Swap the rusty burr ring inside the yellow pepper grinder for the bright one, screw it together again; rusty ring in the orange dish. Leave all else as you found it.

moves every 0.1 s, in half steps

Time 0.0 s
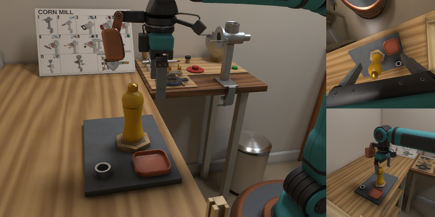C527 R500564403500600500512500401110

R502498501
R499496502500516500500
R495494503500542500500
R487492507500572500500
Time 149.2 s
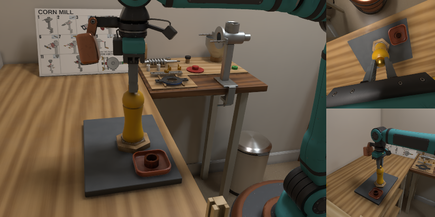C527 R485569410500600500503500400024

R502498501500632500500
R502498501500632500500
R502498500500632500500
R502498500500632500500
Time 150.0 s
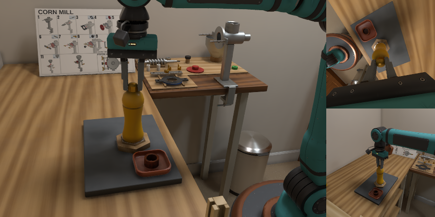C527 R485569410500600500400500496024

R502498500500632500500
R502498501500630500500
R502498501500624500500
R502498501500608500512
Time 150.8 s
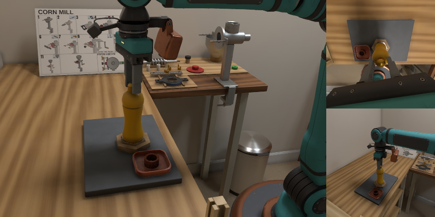C527 R485569410500600500454500589036

R502496501500462500500
R502498501500426500500
R502498500500394500500
R502498500500378500500
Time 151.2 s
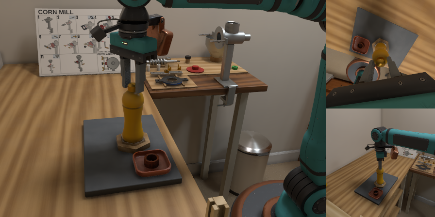C527 R485569410500600500424500565036

R502498500500370502500
R502498501500368502500
R502498501500368502500
R502496501502368500500
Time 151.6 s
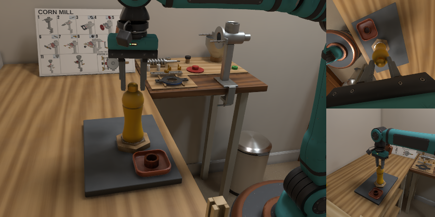C527 R485569410500600500402500479036

R502498500502368500500
R502498500500368500500
R502498500500368500500
R502496501500368500500
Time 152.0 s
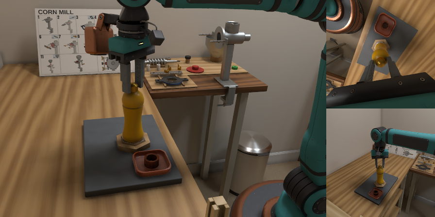C527 R485569410500600500441500419036

R502496501500368500500
R502498501500368500500
R502498500500370500500
R502498500500370500500
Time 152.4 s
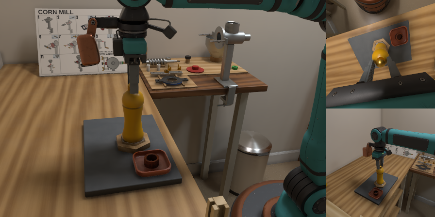C527 R485569410500600501530501405036

R502498500500368500500
R502498501500368500500
R502498501500368500500
R502498501500368498500
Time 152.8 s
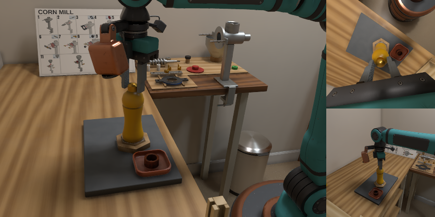C527 R485569410499600501586501449036

R502498501500368498500
R502498500500368498500
R502496500500370500500
R502496500500368500500
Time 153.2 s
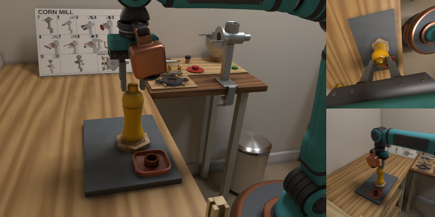C527 R485569410499600500592500539036

R502498501500368500500
R502498501500370500500
R502498501502378500500
R502498500502392500500
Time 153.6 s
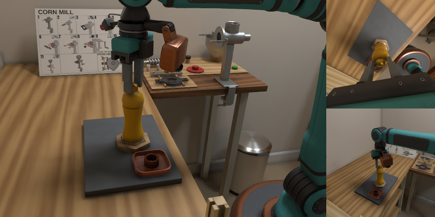C527 R485569410499600500537500593036

R502498500502428500500
hold
R502496501500492500500
R502498500500500500478
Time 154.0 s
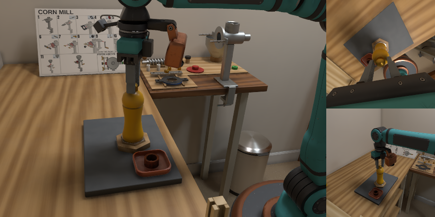C527 R485569410499600500514500599034

hold
hold
hold
hold
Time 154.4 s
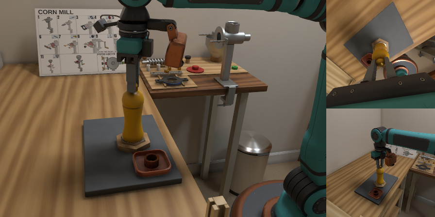C527 R485569410500600501514500599024

hold
R502498501500538500500
R502498501500576500500
R502498501498610500500
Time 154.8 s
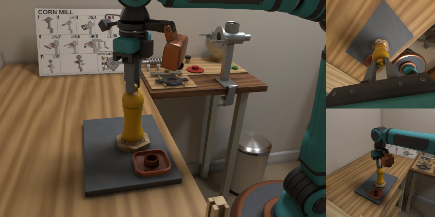C527 R485569410500600501542500591024

R502498501498622500500
R502498501498628500500
R502498500500630500500
R502498500500632500500
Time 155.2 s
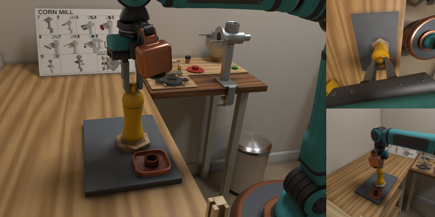C527 R485569409500600500595500533024

R502498501500632500500
R502498501499632502500
R502498501500632502500
R502498501500632502500
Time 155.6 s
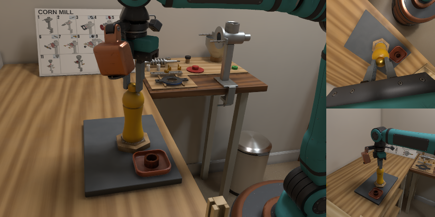C527 R485569410500600500588500452024

R502498501500632500500
R502498501500632500500
R502498501500632502500
R502498501500632502500
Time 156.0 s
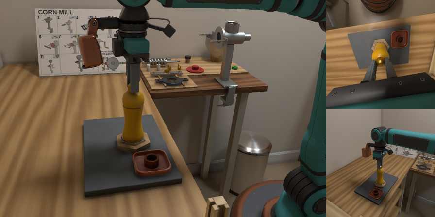C527 R485569410500600500523500403024

R502498501500632502500
R502498500500632500500
R502498500500632500500
R502498500500632500500
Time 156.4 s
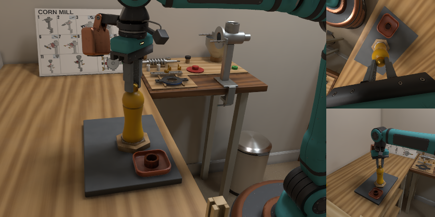C527 R485569410500600500444500417023

R502498500500632500500
R502498500500632500500
R502498500500632500500
R502498500500632500500
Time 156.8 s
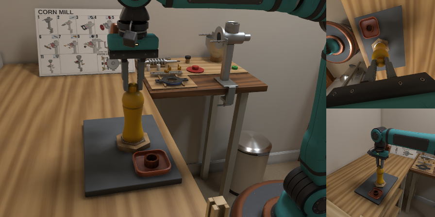C527 R485569410500600500401500485023

R502498501500634500500
R502498501500634500500
R502498501500632500500
R502498500500624500500
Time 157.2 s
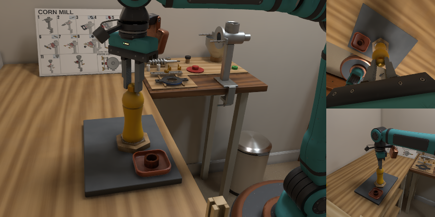C527 R485569410500600501422499562024

R502498500498610500500
R502498500498574500500
hold
R502498501500512500500
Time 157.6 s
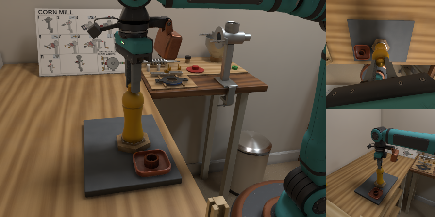C527 R485569410500600500453500588024

hold
hold
R502498500500502500512
hold
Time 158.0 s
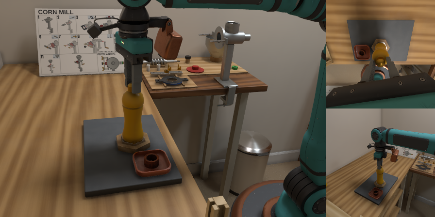C527 R485569410500600500454500589036

hold
hold
R502498501
hold
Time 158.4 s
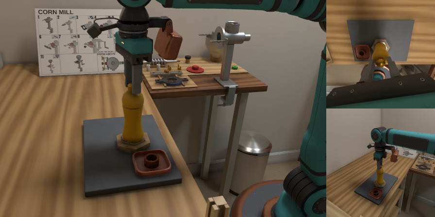C527 R485569410500600500454500589036

hold
R502472500500498500500
R504450501500492502500
R515436503500462508500
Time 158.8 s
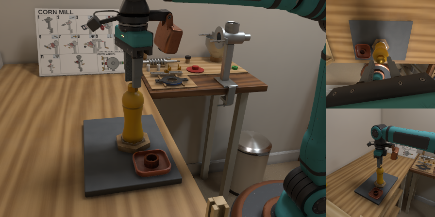C527 R485564410499600500451499587036

R526444506501428514500
R535460508503400520500
R537480508506388523540
R539494509510386524540
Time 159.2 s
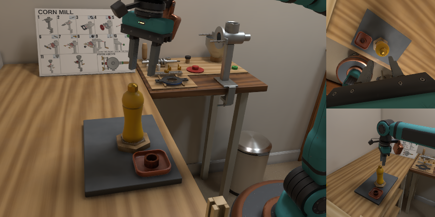C527 R491558411488599498410490543055

R539498509515386527540
R539500509519386526540
R539500507523386527526
R539500507525388529500
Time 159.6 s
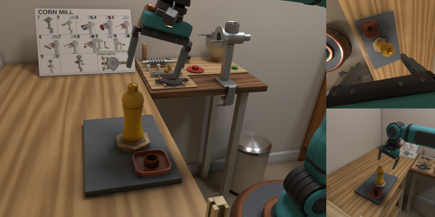C527 R497558412474596495408473472110

R541500509530390530500
R541500509534392531500
R541502509538392530500
R539502509540394532500
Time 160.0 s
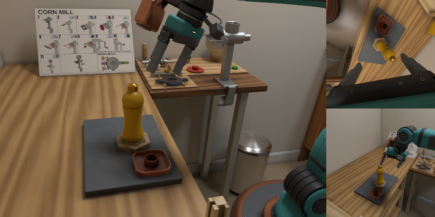C527 R504559414460591492454472416110

R539500509542398531500
R537498508542408531500
R532498505539422526500
R524500505529444520500
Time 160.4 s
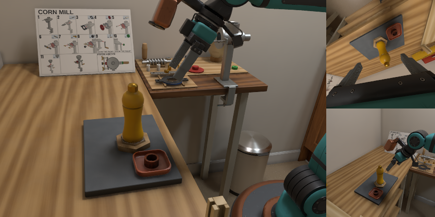C527 R510559415449585489510493401110

R515500503519464512500
R509498502510482508500
hold
hold
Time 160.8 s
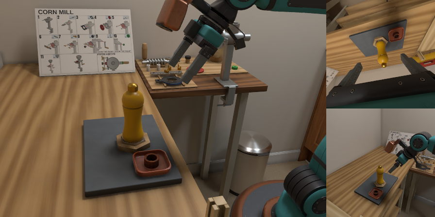C527 R512559415446584489522501402110

hold
hold
hold
hold
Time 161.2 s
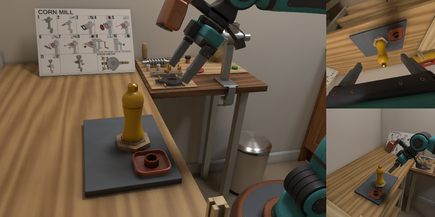C527 R512559415446584489521500402110

hold
hold
hold
hold
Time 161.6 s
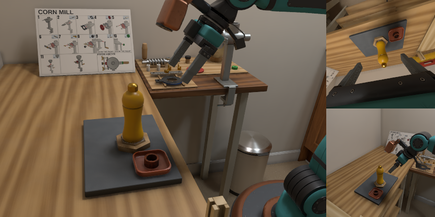C527 R512559415446584489521500402110

hold
hold
hold
hold
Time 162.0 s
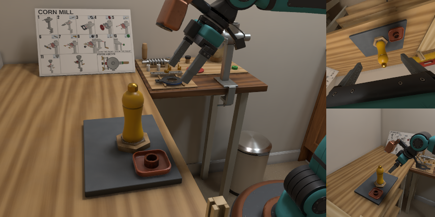C527 R512559415446584489521500402110

hold
hold
hold
hold
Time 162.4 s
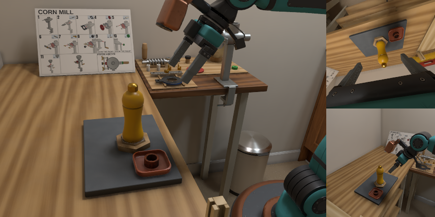C527 R512559415446584489521500402110

hold
hold
hold
hold
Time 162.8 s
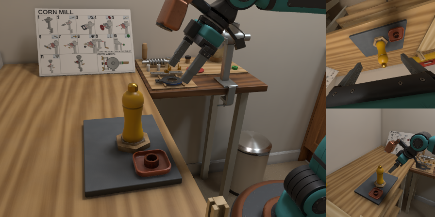C527 R512559415446584489521500402110

done
